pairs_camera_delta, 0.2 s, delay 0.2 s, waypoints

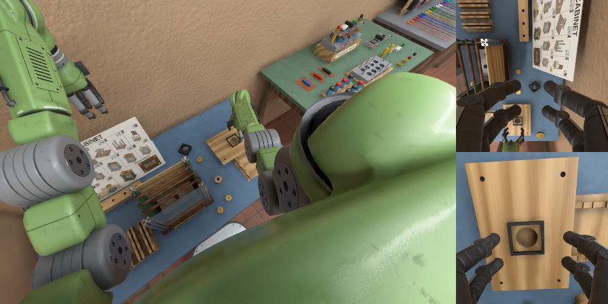R 52 -105 991, 0 47 88, 56 73 -39, 79, tips 18 -48 147, 18 48 147, -18 48 147, -18 -47 147. L -405 -137 549, 0 47 88, -55 -74 39, 28, tips 19 22 146, 18 -22 147, -18 -22 147, -18 22 147. Base. Camera 1669, 0 -47 -88

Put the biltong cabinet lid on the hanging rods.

R: position x=-20 y=+14 z=+26 rotation rx=-0.2 ry=+0.0 rz=+0.1 grip=+1 index index_x=+0 index_y=+0 index_z=+0 middle middle_x=+0 middle_y=+0 middle_z=+0 ring ring_x=+0 ring_y=+0 ring_z=+0 | L: position x=+0 y=-3 z=+4 rotation rx=-0.1 ry=+0.0 rz=+0.0 grip=+1 thumb thumb_x=+0 thumb_y=+0 thumb_z=+0 index index_x=+0 index_y=+0 index_z=+0 middle middle_x=+0 middle_y=+0 middle_z=+0 ring ring_x=+0 ring_y=+0 ring_z=+0 | base forward=+0 left=+0 turn_left=+0.0
